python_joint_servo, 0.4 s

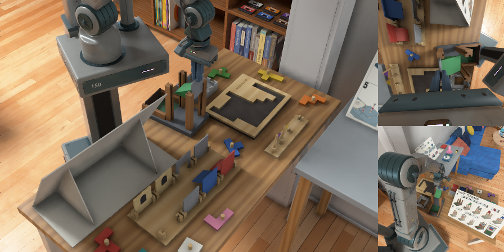R joints -31 15 -3 117 1 47 -93, 429 198 219, 1 0 -100, -86 -51 0, 4. Torso joints 542. Base. Camera 1383 -311 1079, -63 32 -71, 44 90 1
arm.servo_j([-0.543, 0.260, -0.053, 2.050, 0.009, 0.828, -1.618])
arm.gripper.move(0.004)
torso.move(0.542)
base.move(0.000, 0.000, 0.000)

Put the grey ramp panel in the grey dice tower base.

arm.servo_j([-0.560, 0.412, -0.075, 2.121, 0.043, 0.606, -1.648])
arm.gripper.move(0.000)
